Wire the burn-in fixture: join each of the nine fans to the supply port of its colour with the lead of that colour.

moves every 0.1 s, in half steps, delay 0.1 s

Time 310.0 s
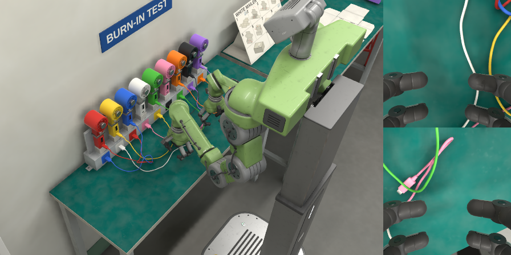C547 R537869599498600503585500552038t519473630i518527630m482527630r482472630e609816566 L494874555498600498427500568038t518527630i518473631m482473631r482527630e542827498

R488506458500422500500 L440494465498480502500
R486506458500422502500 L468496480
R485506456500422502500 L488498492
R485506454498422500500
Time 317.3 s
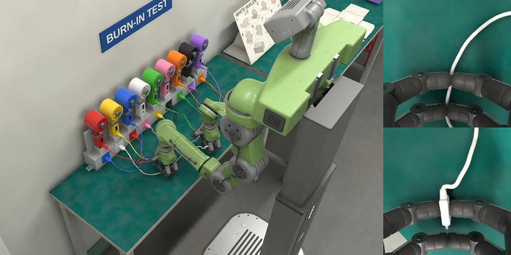C547 R536886577506600503459500591003t518489630i518508630m482506629r482494629e608816566 L486885541498600498438500578000t518510631i518497631m482493631r482507632e546830492

L493500493
L492500491
L492498491
L492498491
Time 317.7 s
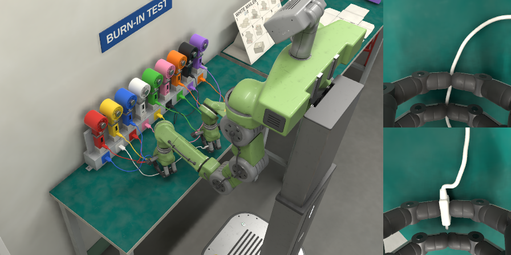C547 R536886577506600503459500591003t518489630i518508630m482506629r482494629e608816566 L485885540498600498438500578000t518510631i518497631m482493631r482507632e545830492

L493500493
L493500493
L492498491
L492498491
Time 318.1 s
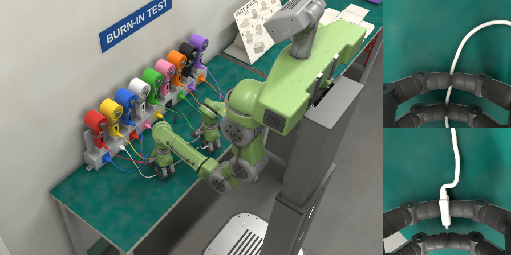C547 R536886577506600503459500591003t518489630i518508630m482506629r482494629e608816566 L483886538498600498438500578000t518510631i518497631m482493631r482507632e545830492

L492498491
Rt500505498 L492498491
L495498493
hold
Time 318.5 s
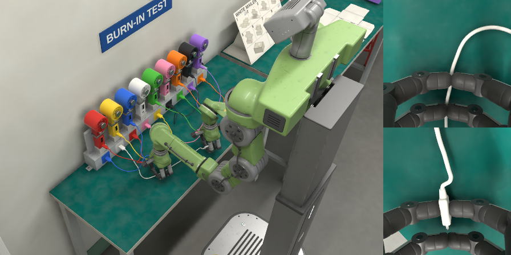C547 R536886577506600503459500591003t518489630i518508630m482506629r482494629e608816566 L481885537498600498438500578000t518510631i518497631m482493631r482507632e544830492

hold
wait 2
L500500498
L497500496
L497498496
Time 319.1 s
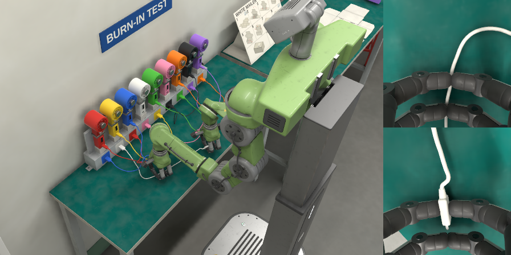C547 R536886577506600503459500591003t518489630i518508630m482506629r482494629e608816566 L481885537498600498438500578000t518510631i518497631m482493631r482507632e544830492

L497498496
L497498494
L495500495
hold
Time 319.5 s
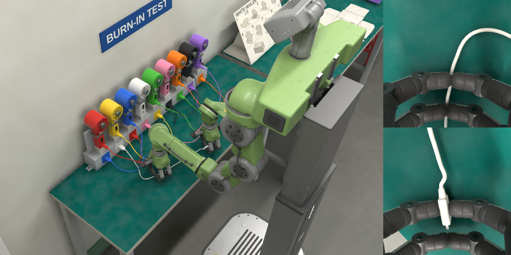C547 R536886577506600503459500591003t518489630i518508629m482506629r482494629e608816566 L480885536498600498438500578000t518510631i518497631m482493631r482507632e543830492

L497498496
hold
hold
hold
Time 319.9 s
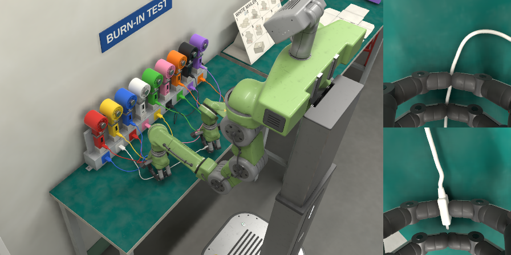C547 R536886577506600503459500591003t518489630i518508629m482506629r482494629e608816566 L479885536498600498438500578000t518510631i518497631m482493631r482507632e543830492

L502500502
L507500505
R504504501 L509504506
R502508502t500505498i500492495m500495497r500505497 L509508504i500511492r500488492
